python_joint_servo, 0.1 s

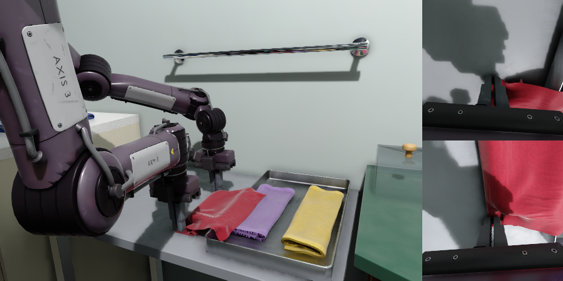R joints 5 0 -38 85 -23 -89 38, 385 15 734, 3 -5 -100, 38 -92 6, 4. L joints 47 6 -40 35 -62 -51 -73, 579 107 734, 2 -5 -100, 40 -91 6, 4. Torso joints 770. Base. Camera 41 -560 1104, 60 76 -25, 78 -62 -4
right.servo_j([0.096, 0.006, -0.668, 1.477, -0.394, -1.554, 0.665])
right.gripper.move(0.004)
left.servo_j([0.820, 0.110, -0.692, 0.615, -1.080, -0.894, -1.273])
left.gripper.move(0.004)
torso.move(0.770)
base.move(0.000, 0.000, 0.000)

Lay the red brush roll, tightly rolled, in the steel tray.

right.servo_j([0.099, 0.003, -0.674, 1.472, -0.392, -1.553, 0.668])
right.gripper.move(0.007)
left.servo_j([0.816, 0.118, -0.692, 0.622, -1.086, -0.893, -1.272])
left.gripper.move(0.007)
